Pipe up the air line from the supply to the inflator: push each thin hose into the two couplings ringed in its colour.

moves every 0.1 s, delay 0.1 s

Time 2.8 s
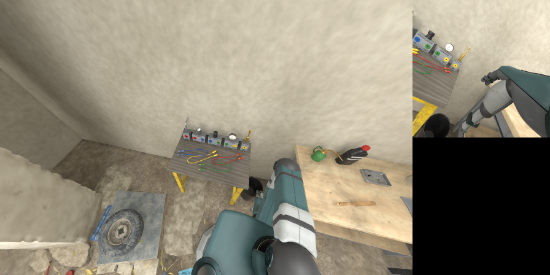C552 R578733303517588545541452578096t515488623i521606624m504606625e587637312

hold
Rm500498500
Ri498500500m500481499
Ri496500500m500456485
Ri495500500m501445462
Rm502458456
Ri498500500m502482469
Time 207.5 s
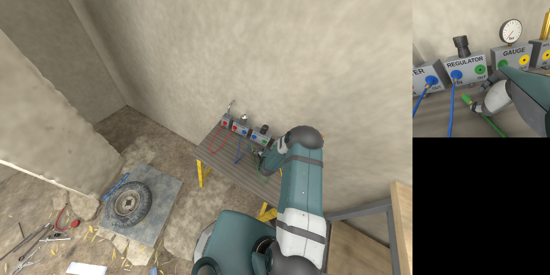C552 R589707381466564569589500545018t515524625i515570626m506544574e577589314

R493511515500498500500
R494510512500498500500
R495510508
R498506504
hold
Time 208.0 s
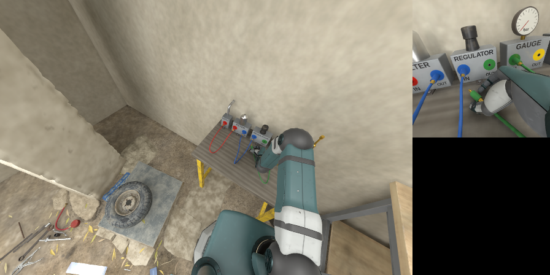C552 R587711387464564568588499547017t517524625i516569626m506544574e575594317

R499505501t497500500i499500500
hold
Rt497506500i499495500
Rt498506500
Rt498506500
Rt498506499i500493499
Rt498506499
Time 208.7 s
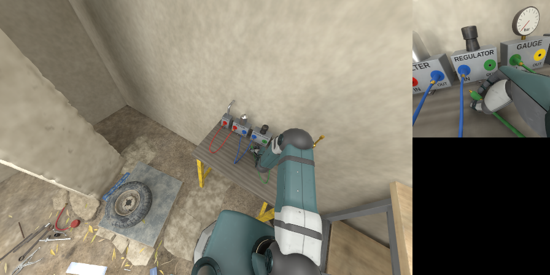C552 R587710387464564568588499547011t517529625i516567626m506544574e575594317

Rt498506499i500493499
Ri500494500
Rt498500500i499498500
Rt499507498i501491497m500500499
Rt500514495i502484494m500500497
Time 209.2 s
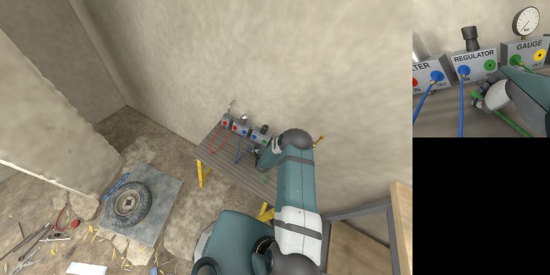C552 R587710388464564568588499547006t517532625i516564626m506544574e575594317

Rt501519493i503480492
Ri502483493m500500497
Rt500517494i502482494m500500497
Rm500500497
Rm500500497
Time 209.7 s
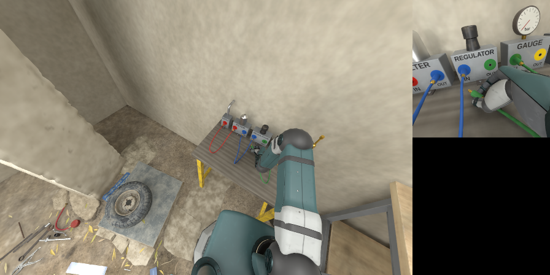C552 R587711388464564568588499547002t517535624i516561625m506544569e575594317

hold
Ri503483493m500500497
hold
hold
R499503500493497496500m500500497
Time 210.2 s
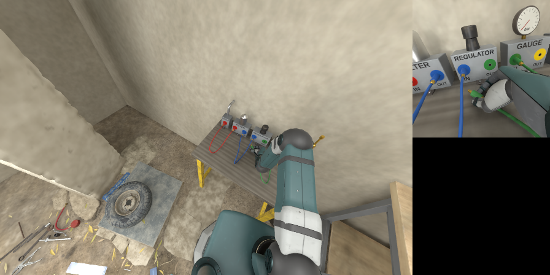C552 R587711387464564568588499547002t518535624i517561625m506544565e575594317

R499502501487493492500
R498501503481488488500
R498500503479485487500
R499494501485489491500
R501487499492497499500
